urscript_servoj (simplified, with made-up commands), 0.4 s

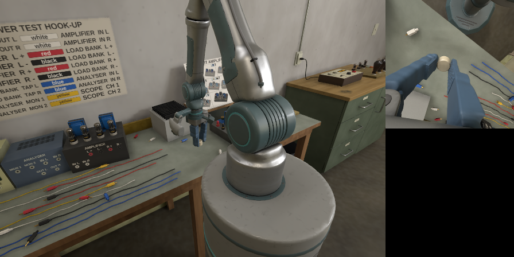R joints 21 27 138 0 14 -20, 364 -124 104, 1 0 -100, 1 100 0, 26. Torso joints 253. Base. Camera -146 407 589, 62 -62 -49, -73 -68 -7
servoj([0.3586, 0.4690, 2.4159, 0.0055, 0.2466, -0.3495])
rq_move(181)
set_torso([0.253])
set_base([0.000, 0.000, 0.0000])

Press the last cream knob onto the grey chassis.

servoj([0.3588, 0.4688, 2.4160, 0.0071, 0.2466, -0.3514])
rq_move(255)
set_base([-0.038, -0.118, -0.0032])
